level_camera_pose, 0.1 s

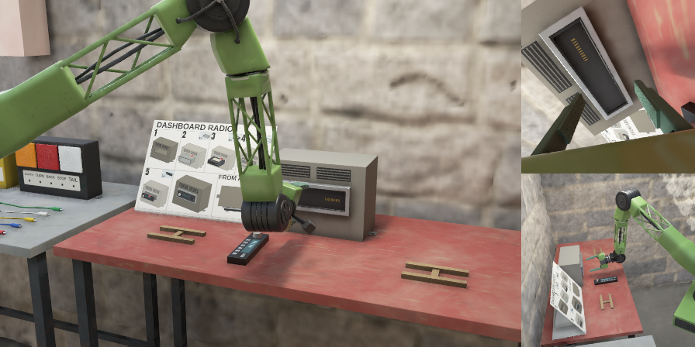R 95 442 1411, 36 19 91, -30 95 -8, 85. Base. Camera 550, 0 25 97, 100 1 0
R524611603536519591470595492085 B500500500

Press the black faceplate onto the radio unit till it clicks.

R519611600530539587444581483064
